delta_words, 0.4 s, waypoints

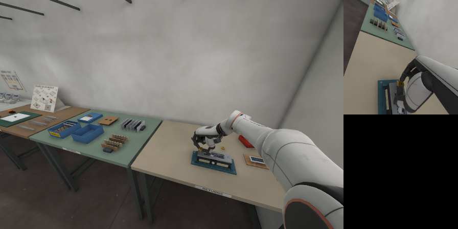R 176 499 522, -3 100 3, -62 -4 78, 9, tips 24 44 154, 25 85 157, 9 64 89, -14 61 80, -31 59 72. Base. Camera 576, 0 45 89, 100 0 0

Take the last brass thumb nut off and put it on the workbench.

R up 2 tipaway 0 close 9t501505498i501494498m500499501r500500500l501500500 B500500500
